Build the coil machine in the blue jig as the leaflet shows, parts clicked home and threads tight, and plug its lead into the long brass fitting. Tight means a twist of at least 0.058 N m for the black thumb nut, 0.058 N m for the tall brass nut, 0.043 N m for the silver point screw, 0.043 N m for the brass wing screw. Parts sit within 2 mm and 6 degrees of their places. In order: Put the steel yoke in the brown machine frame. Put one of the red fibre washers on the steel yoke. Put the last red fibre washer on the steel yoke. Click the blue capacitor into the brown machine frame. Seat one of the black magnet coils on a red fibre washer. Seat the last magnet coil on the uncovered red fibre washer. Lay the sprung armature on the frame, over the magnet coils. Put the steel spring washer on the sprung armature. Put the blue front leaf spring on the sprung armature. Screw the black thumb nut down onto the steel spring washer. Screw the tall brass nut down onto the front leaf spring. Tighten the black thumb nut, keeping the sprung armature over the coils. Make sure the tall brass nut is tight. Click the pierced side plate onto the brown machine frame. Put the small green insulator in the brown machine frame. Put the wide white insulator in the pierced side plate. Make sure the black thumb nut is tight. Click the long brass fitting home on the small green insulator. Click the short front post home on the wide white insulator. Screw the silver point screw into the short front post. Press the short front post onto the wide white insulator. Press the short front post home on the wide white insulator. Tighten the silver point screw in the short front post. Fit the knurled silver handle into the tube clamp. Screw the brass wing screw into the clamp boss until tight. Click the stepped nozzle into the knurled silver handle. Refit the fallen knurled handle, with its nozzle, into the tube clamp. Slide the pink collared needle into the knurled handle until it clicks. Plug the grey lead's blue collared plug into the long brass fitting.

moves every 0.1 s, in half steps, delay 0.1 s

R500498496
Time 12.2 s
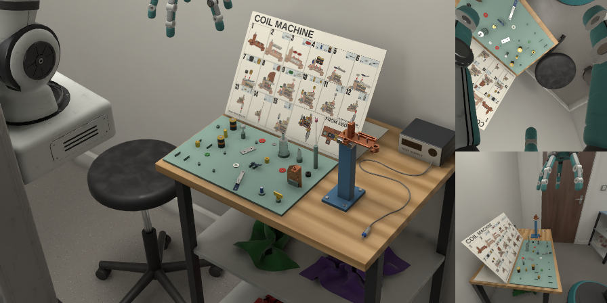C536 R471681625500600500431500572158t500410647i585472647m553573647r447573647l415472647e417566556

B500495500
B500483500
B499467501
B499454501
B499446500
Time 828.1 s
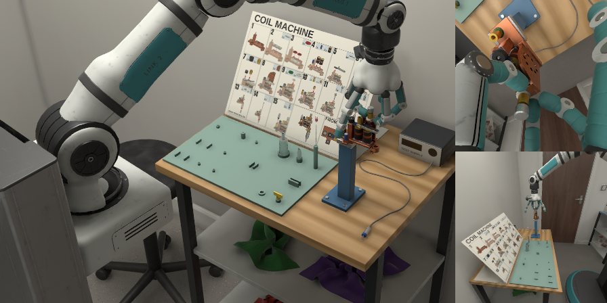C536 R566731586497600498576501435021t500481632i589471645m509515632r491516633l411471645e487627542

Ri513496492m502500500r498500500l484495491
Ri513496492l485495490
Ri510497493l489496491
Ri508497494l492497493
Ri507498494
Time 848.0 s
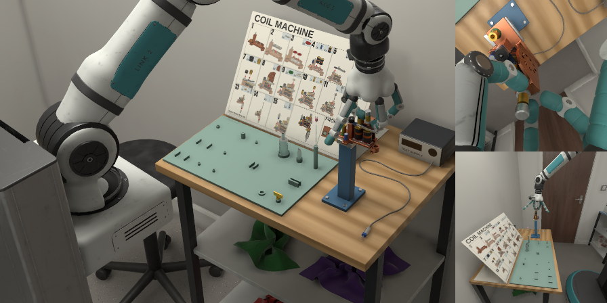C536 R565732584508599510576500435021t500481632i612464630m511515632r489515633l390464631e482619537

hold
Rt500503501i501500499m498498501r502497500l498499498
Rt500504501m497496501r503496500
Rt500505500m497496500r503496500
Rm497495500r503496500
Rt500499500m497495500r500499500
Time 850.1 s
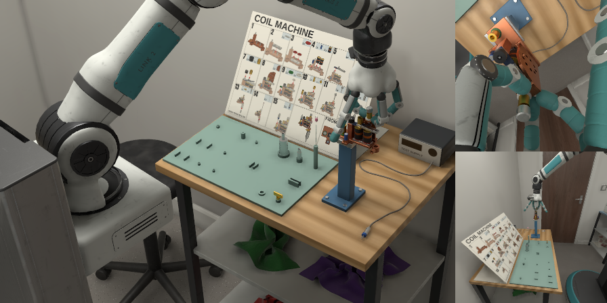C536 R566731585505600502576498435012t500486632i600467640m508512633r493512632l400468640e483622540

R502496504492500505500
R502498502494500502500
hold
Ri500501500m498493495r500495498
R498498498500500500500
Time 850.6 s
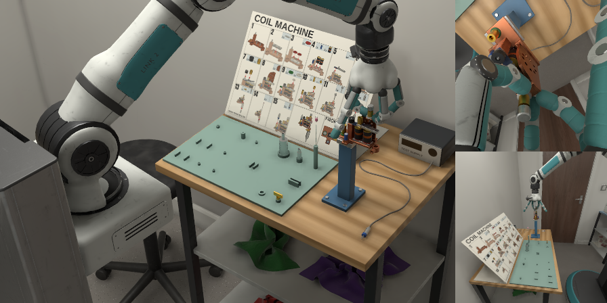C536 R566731586503600498576496436012t500486632i600467640m508512633r493511632l400468640e484624541

hold
Ri499501501
Ri497501502
R500500498i498500501
R498502496i500499500
R498502496i500499500
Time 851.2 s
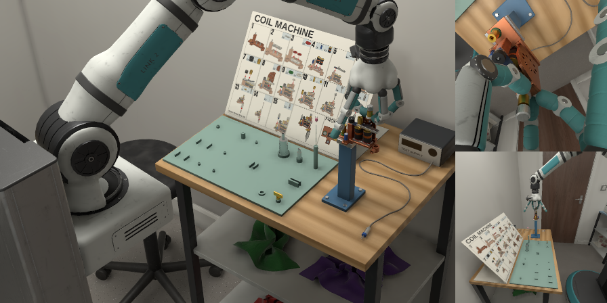C536 R566731586503600498576496436012t500486632i597469642m507511633r492511632l400468640e485624541

hold
R498502498i501500499
hold
R498504498
hold
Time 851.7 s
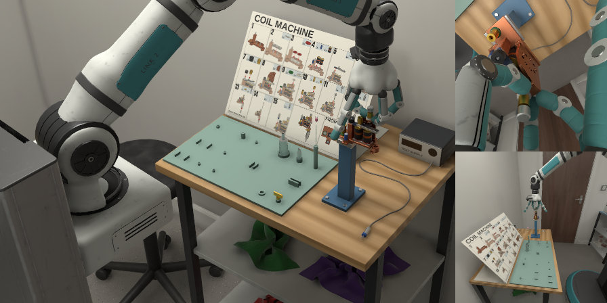C536 R566731586503600498576496436012t500486632i596468642m507511633r492511633l400468640e485624541

hold
Rt500506497i505499497m498492494r502495496
R498504500500502500500t500510493i506498496m495489491r505491493l499499499
R498506500t500513491m494487489r507489491
Ri502499498m494487488r506489491
R496508500l499500499
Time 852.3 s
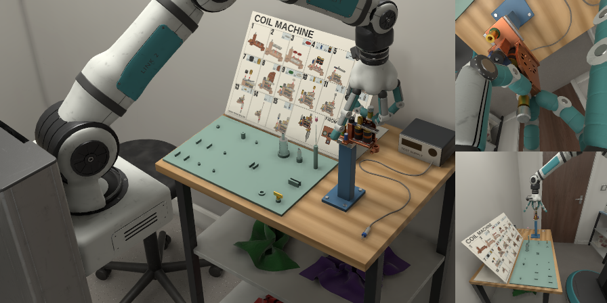C536 R567732586503600498576496435011t500486631i600468640m507511632r494511632l401468640e485624541

R496510500m494486488l499500499
hold
hold
R496512500t500514490i504499497m493484486r505488490
R496514500m493483486
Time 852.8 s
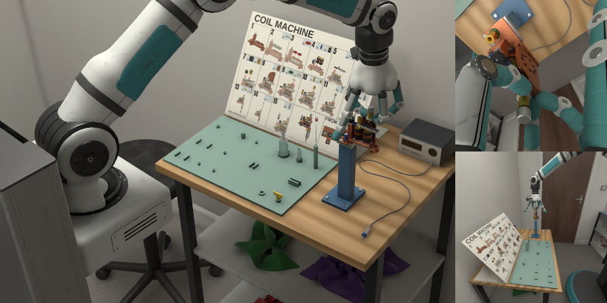C536 R567732586503600498576496435010t500487631i595469643m507512632r494510631l405469643e485624541

R494518500
R494520502
R494518502t500515488m491486488r507488489
hold
Rt500515489
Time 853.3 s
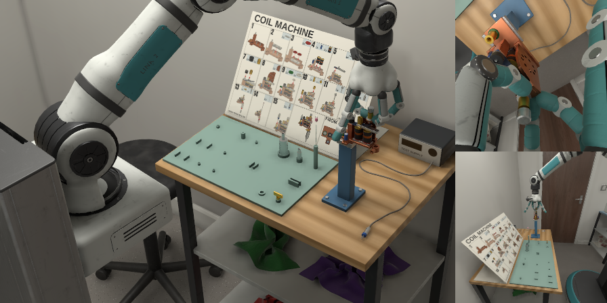C536 R566732586504600498576496435010t500487630i595469643m506513632r494511630l405469643e485625542

hold
hold
R494518502
R494522502
R494524502
R494526502
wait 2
R496520502
R496516500
R498510500
R498504500
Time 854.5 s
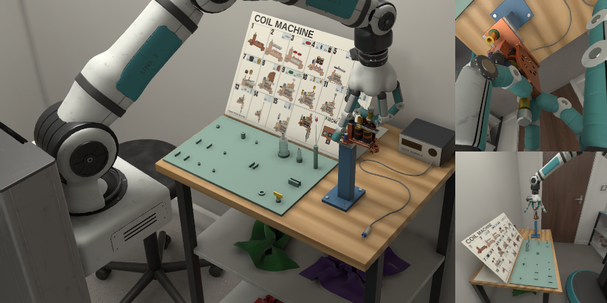C536 R566732586504600498576496435010t500488629i595469643m506513631r494511630l405469643e485625542

R498500500
R498496498500502502500
hold
hold
R500494498
R500492498
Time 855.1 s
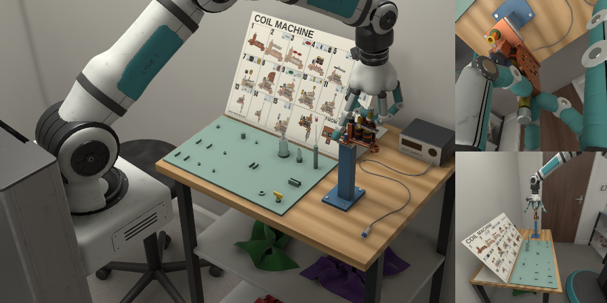C536 R566732586502600498576497435010t500488631i595469643m506513633r495511631l405469643e485624542

hold
Rt500511491i505498496m494488490r505490491l495498497
Rt500509493i507498496m495489492r504492493l494498496
Rt500506495i508498495m496492494r502494495l493498495
Rt500504497i508497494m498494496r501496497l493498495
Rt500502498i506498495m499496497r499498498l493498495
